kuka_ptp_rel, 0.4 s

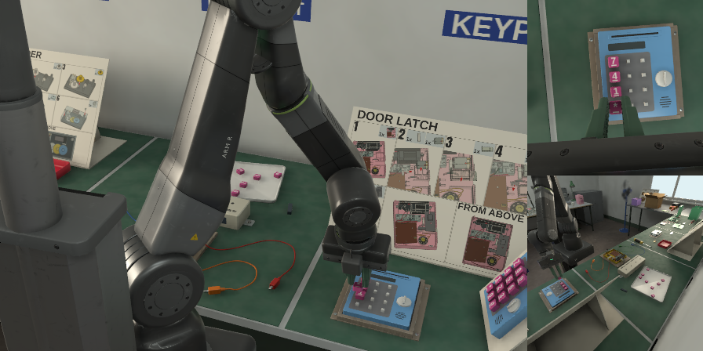R joints 44 29 114 30 22 -66, 324 -279 858, 34 -7 -94, -9 -100 4, 16. Torso joints 425. Base. Camera -589 -344 1562, 85 23 -48, 27 -96 1

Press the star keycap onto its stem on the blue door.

PTP_REL {A1 3.49, A2 2.09, A3 -1.18, A4 7.55, A5 2.01, A6 -9.57}
GRIP(0.0)
